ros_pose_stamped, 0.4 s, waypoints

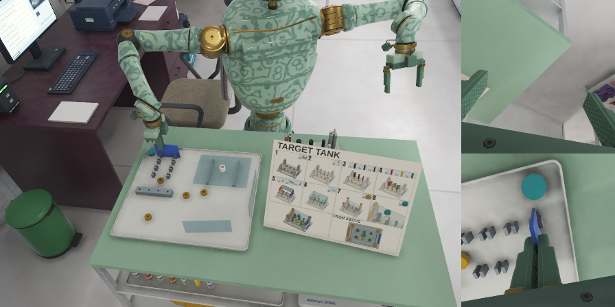R 301 -518 65, 0 0 -100, -93 37 0, 3. L 428 378 231, 38 0 -92, 0 100 0, 110. Base. Camera 1342 -380 1056, -68 9 -73, 21 97 -8
right_pose: {position: {x: 0.3008, y: -0.5179, z: 0.0651}, orientation: {x: -0.559, y: 0.829, z: 0.000, w: 0.001}}
right_gripper: {position: 0.0031}
left_pose: {position: {x: 0.4279, y: 0.3780, z: 0.2311}, orientation: {x: -0.002, y: 0.981, z: -0.002, w: 0.196}}
left_gripper: {position: 0.1100}
base: {forward: 0.0000, left: 0.0000, turn_left: 0.000}

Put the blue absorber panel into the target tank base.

right_pose: {position: {x: 0.2999, y: -0.5182, z: 0.0883}, orientation: {x: -0.559, y: 0.829, z: 0.000, w: 0.002}}
right_gripper: {position: 0.0000}
left_pose: {position: {x: 0.4283, y: 0.3778, z: 0.2307}, orientation: {x: 0.001, y: 0.981, z: -0.001, w: 0.193}}
base: {forward: -0.0001, left: -0.0005, turn_left: 0.000}
